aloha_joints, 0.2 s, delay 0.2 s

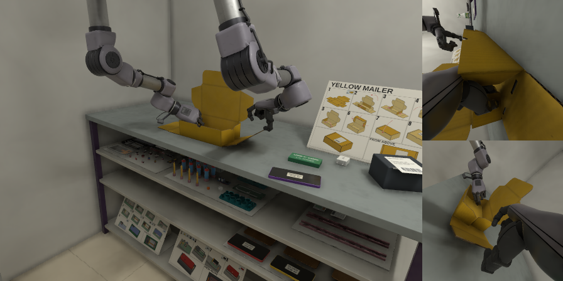R joints -8 22 95 79 -66 -89, 393 -233 105, 26 29 -92, 25 90 35, 33, tips 15 13 112, 24 80 112, 5 43 74, -11 40 66, -27 37 60. L joints -11 -9 83 54 -42 -145, 418 84 20, 77 0 -64, 0 100 0, 1, tips 12 -35 124, 21 -53 126, 5 -49 123, -12 -43 55, -28 -40 50. Torso joints 647. Base. Camera -559 -675 406, 77 54 -34, 58 -81 3
[-0.189, -0.158, 1.456, 0.937, -0.725, -2.526, 0.01, 0.012, -0.035, 0.124, 0.021, -0.053, 0.126, 0.005, -0.049, 0.123, -0.012, -0.043, 0.055, -0.028, -0.040, 0.050, -0.144, 0.388, 1.660, 1.370, -1.147, -1.559, 0.35, 0.015, 0.013, 0.112, 0.024, 0.080, 0.112, 0.005, 0.043, 0.074, -0.011, 0.040, 0.066, -0.027, 0.037, 0.060, 0.647, 0.000, 0.000, 0.000]

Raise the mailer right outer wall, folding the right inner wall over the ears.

[-0.182, -0.149, 1.408, 0.974, -0.717, -2.571, 0.00, 0.016, -0.050, 0.120, 0.020, -0.045, 0.123, 0.005, -0.047, 0.123, -0.012, -0.043, 0.055, -0.028, -0.040, 0.050, -0.151, 0.392, 1.668, 1.371, -1.146, -1.554, 0.87, 0.015, -0.011, 0.124, 0.026, 0.105, 0.124, 0.005, 0.092, 0.126, -0.013, 0.077, 0.121, -0.031, 0.059, 0.106, 0.645, 0.000, 0.000, 0.000]
